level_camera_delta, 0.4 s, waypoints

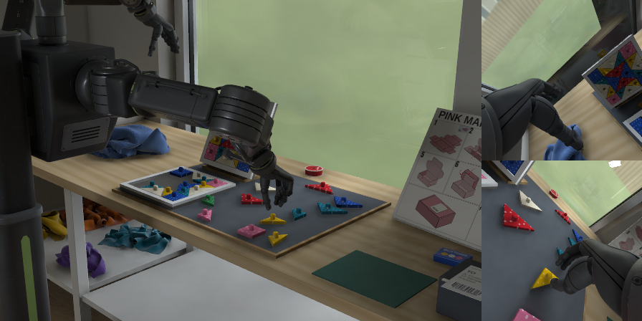R 80 565 1482, 0 100 0, 71 0 71, 23, tips 12 21 104, 20 57 105, 6 57 105, -8 34 55, -17 32 50. L -227 260 1937, 0 100 0, -71 0 -71, 81, tips 13 10 103, 18 -89 104, 3 -90 105, -11 -90 102, -24 -88 86. Base. Camera 624, 0 29 96, 100 0 0

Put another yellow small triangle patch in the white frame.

R498514501500499500501t500499500i500500500m500500500r500500500l500500500 L499500500500500500500 B500500500
